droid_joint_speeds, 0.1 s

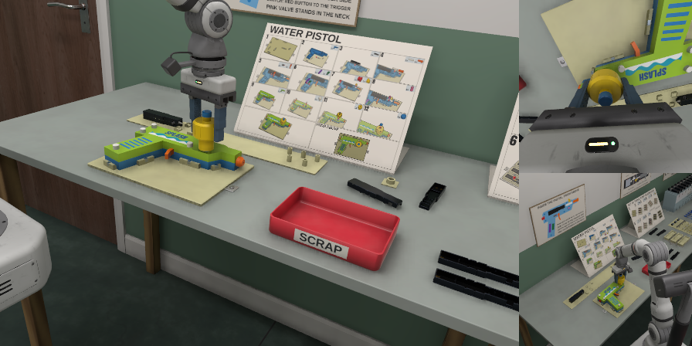R joints 18 18 113 1 48 165, 502 -145 77, 2 0 -100, 7 100 0, 56. Torso joints 384. Base. Camera -129 -692 397, 75 49 -44, 57 -82 8

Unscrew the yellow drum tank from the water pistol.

[0.01, -0.04, 0.05, 0.04, -0.09, -2.07, 0.60, 0.000, 0.000, 0.000, 0.00]
